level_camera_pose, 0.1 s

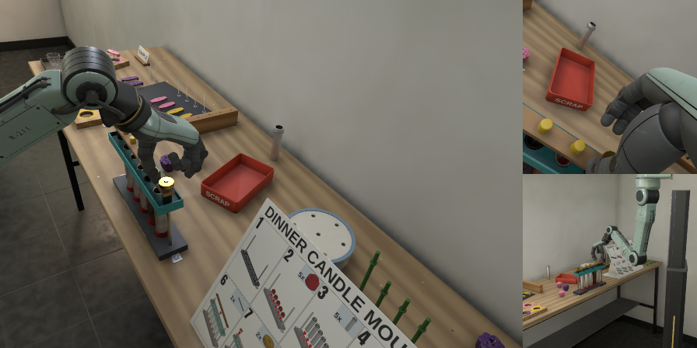R -130 475 590, 1 100 0, 81 0 58, 45, tips 23 24 149, 30 89 151, 8 88 149, -13 48 80. Base. Camera 689, 7 61 79, 99 -11 0
R467619397501600500581500558045t500500500i500500500m500500500r500500500 B500500500

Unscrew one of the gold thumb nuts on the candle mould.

R467619393500600500582500558047t498498500m500501500r500501500
